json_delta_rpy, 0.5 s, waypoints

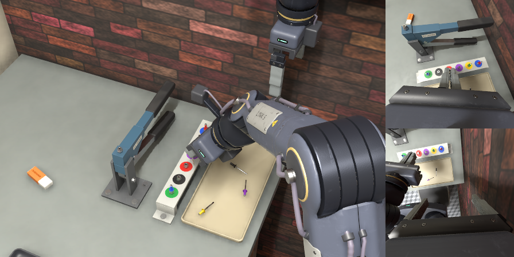R 349 -278 1032, 0 0 -100, 0 -100 0, 110. L 476 -141 881, 59 -11 -80, -22 -98 -3, 4. Camera 151 464 1688, 32 -60 -74, -89 -46 -2

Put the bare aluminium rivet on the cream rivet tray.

{"right": {"position": {"x": -0.4, "y": 0.1, "z": 0.2}, "rotation": {"roll": -0.1, "pitch": 0.0, "yaw": 0.0}}, "left": {"position": {"x": -37.3, "y": 0.2, "z": -11.8}, "rotation": {"roll": 9.5, "pitch": 32.1, "yaw": -2.9}, "grip": 0.00}}
